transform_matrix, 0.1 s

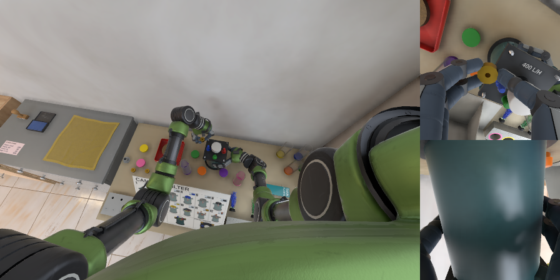R 442 -139 75, 33 92 -21, -94 33 0, 99, tips 0 -57 145, 12 60 146, -12 59 147. L 494 -81 202, 0 0 -100, -5 -100 0, 15, tips 0 16 144, 12 -17 146, -12 -16 146. Base. Head -14 63. Camera 91 -14 985, 44 -11 -89, -25 -97 0
right matrix: -0.068 -0.943 0.327 0.442 -0.203 0.334 0.921 -0.139 -0.977 -0.004 -0.214 0.075; gripper: 0.099; thumb: 0.000 -0.057 0.145; index: 0.012 0.060 0.146; middle: -0.012 0.059 0.147
left matrix: 0.999 -0.052 -0.004 0.494 -0.052 -0.999 0.002 -0.081 -0.004 -0.002 -1.000 0.202; gripper: 0.015; thumb: 0.000 0.016 0.144; index: 0.012 -0.017 0.146; middle: -0.012 -0.016 0.146
base: 0.000 0.000 0.000
head: -0.250 1.097

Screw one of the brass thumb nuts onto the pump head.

right matrix: -0.074 -0.941 0.330 0.439 -0.213 0.338 0.917 -0.140 -0.974 -0.003 -0.225 0.065; gripper: 0.084; thumb: 0.000 -0.014 0.141; index: 0.012 0.022 0.145; middle: -0.012 0.021 0.145
left matrix: 0.998 -0.055 -0.005 0.498 -0.055 -0.998 -0.003 -0.114 -0.005 0.004 -1.000 0.197; gripper: 0.001; thumb: 0.000 -0.001 0.136; index: 0.012 -0.002 0.140; middle: -0.012 -0.001 0.140
head: -0.249 1.097
